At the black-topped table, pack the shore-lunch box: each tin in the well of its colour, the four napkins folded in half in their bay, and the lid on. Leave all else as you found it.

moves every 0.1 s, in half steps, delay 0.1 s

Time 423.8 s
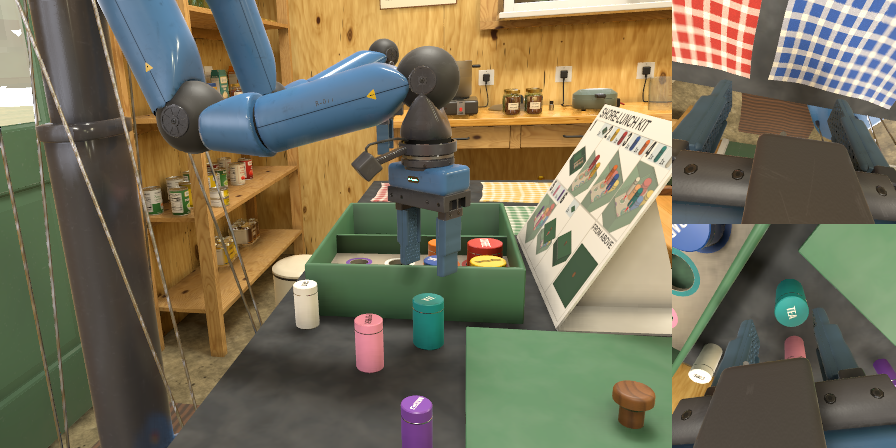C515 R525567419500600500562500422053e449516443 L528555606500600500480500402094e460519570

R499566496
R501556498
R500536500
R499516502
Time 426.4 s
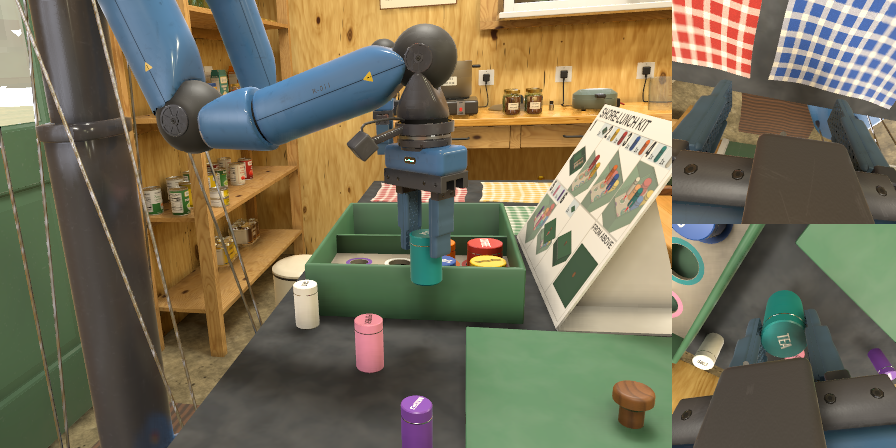C515 R524559419500600500562500422039e449516443 L528555606500600500480500402094e460519570

R482498572
R481500582
R481502586
R483502581
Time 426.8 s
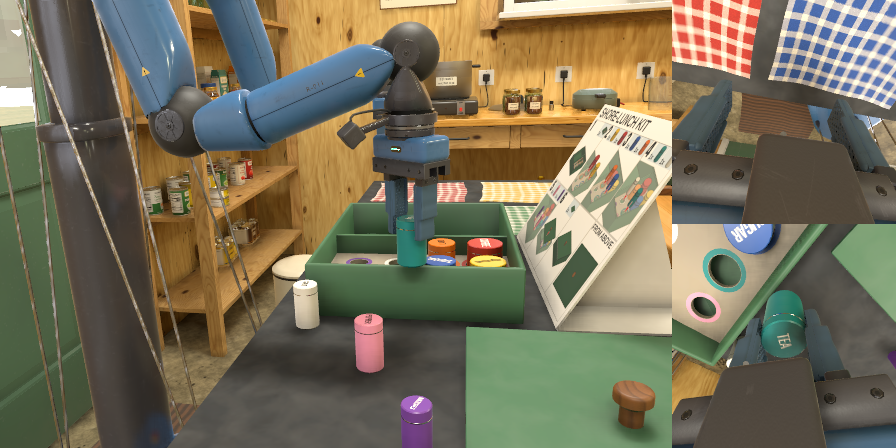C515 R521558434500600500562500422039e444518448 L528555606500600500480500402094e460519569

R484506570
R488514551
R492524531
R495540515
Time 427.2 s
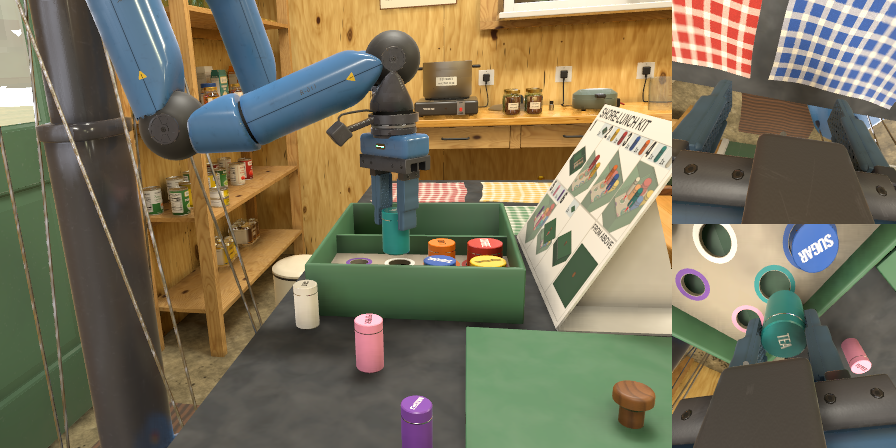C515 R517560449500600500562500421039e440520452 L528555606500600500480500402094e460519570

R498552506
R499546502
R500532500
R500516500
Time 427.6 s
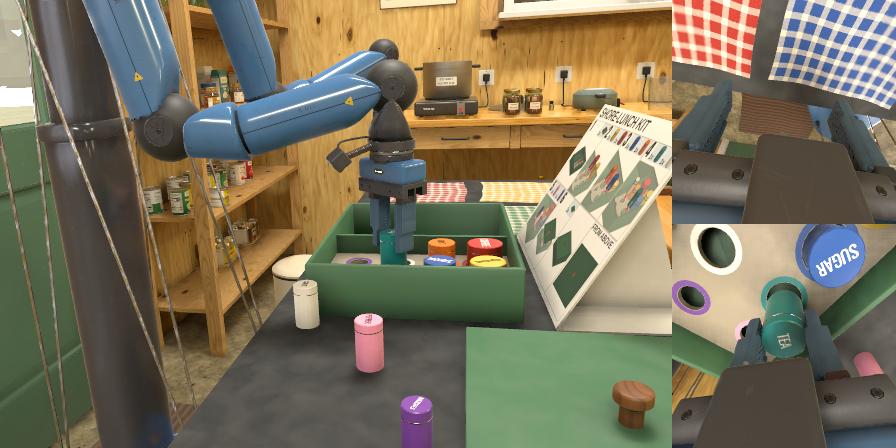C515 R517569451500600500562500421039e438520453 L528555606500600500480500402094e460519569

hold
hold
hold
R500500500
R500502500
